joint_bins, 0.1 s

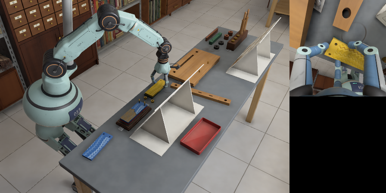R joints -33 37 85 -7 49 143, 456 308 21, 0 0 -100, -28 -96 0, 57, tips 0 -34 146, 33 19 146, -33 19 146. Torso joints 195. Base. Camera 813 -952 1004, -27 72 -64, 94 34 -1

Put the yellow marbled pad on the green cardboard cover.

128 128 128 128 128 128 107 128 126 128 131 129 128 125 129 128 128 128 128 128
